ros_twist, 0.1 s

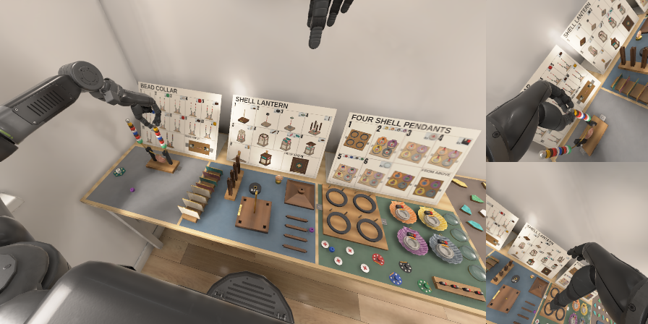R 437 -1 579, 0 0 -100, 100 0 0, 96, tips 15 -12 123, 21 106 124, 4 106 125, -13 107 122, -28 104 102. L 492 472 257, 0 -1 -100, -89 45 0, 7, tips 16 -36 124, 24 -59 126, 6 -57 124, -10 -42 57, -22 -42 52. Base. Head 15 49. Camera 71 22 657, 63 17 -76, 25 -97 0

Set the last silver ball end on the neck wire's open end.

right_twist: {linear: {x: 0.000, y: 0.000, z: 0.000}, angular: {x: 0.00, y: 0.00, z: 0.00}}
right_gripper: {position: 0.096}
right_thumb: {thumb_x: 0.000, thumb_y: 0.000, thumb_z: 0.000}
right_index: {index_x: 0.000, index_y: 0.000, index_z: 0.000}
right_middle: {middle_x: 0.000, middle_y: 0.000, middle_z: 0.000}
right_ring: {ring_x: 0.000, ring_y: 0.000, ring_z: 0.000}
right_little: {little_x: 0.000, little_y: 0.000, little_z: 0.000}
left_twist: {linear: {x: 0.002, y: 0.003, z: 0.001}, angular: {x: -0.02, y: 0.01, z: -1.32}}
left_gripper: {position: 0.000}
left_thumb: {thumb_x: 0.000, thumb_y: 0.000, thumb_z: 0.000}
left_index: {index_x: 0.000, index_y: 0.000, index_z: 0.000}
left_middle: {middle_x: 0.000, middle_y: 0.000, middle_z: 0.000}
left_ring: {ring_x: 0.000, ring_y: 0.000, ring_z: 0.000}
left_little: {little_x: 0.000, little_y: 0.000, little_z: 0.000}
cmd_vel: {linear: {x: 0.000, y: 0.000}, angular: {z: 0.00}}
head: {pan: 0.00, tilt: 0.00}
